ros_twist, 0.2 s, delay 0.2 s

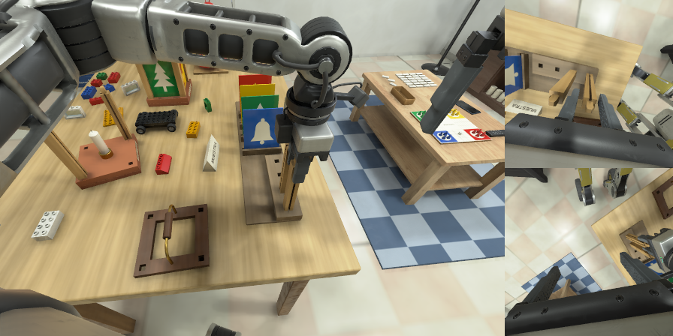R 366 -171 1111, 0 0 -100, 0 100 0, 110. L 413 21 943, 0 0 -100, -93 -37 0, 36. Base. Head 16 48. Camera 116 22 1259, 64 18 -74, 28 -96 0

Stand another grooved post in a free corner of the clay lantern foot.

right_twist: {linear: {x: 0.000, y: 0.000, z: 0.000}, angular: {x: 0.00, y: 0.00, z: 0.00}}
right_gripper: {position: 0.110}
left_twist: {linear: {x: -0.001, y: 0.001, z: -0.003}, angular: {x: 0.00, y: 0.00, z: 0.00}}
left_gripper: {position: 0.036}
cmd_vel: {linear: {x: 0.000, y: 0.000}, angular: {z: 0.00}}
head: {pan: 0.00, tilt: 0.00}
